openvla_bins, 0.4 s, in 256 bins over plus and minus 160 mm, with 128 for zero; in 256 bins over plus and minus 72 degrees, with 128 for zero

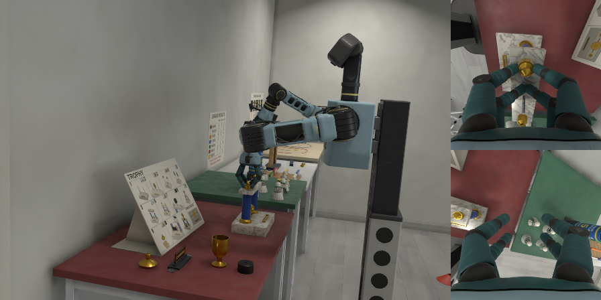R 140 -74 2146, -42 84 33, -7 -39 92, 48, tips 19 -32 131, 19 32 131, -19 33 131, -19 -33 131. L 93 138 1865, -6 99 14, -98 -9 19, 18, tips 19 17 130, 19 -17 131, -19 -5 127, -19 5 127. Base. Camera 587, 6 -99 -14

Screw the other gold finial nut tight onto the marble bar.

128 128 128 128 128 128 111 128 128 128 128 128 128 128 128 128 128 128 128 136 130 120 123 213 140 5 128 129 129 128 127 128 128 127 129 128 129 129 128 128 128
